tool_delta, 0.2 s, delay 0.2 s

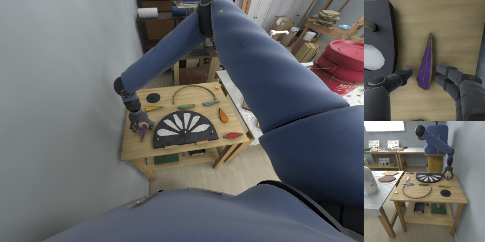R -260 701 444, -2 100 0, -100 -2 -7, 54, tips 0 -39 177, 15 38 178, -15 38 178. Base. Head -4 54. Camera 724, 0 81 59, 100 0 0

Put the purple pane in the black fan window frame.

R500500500500500500490t500505500i500495500m500495500 B500500500
